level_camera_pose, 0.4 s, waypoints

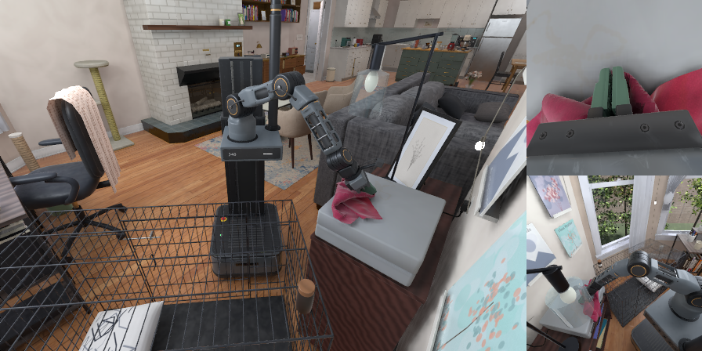R 417 539 761, 73 68 -10, -14 1 -99, 2. Camera 690, 0 53 85, 100 -1 0
R604635440573568490486501401002

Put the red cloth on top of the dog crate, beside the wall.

R593635437569570483476501403000
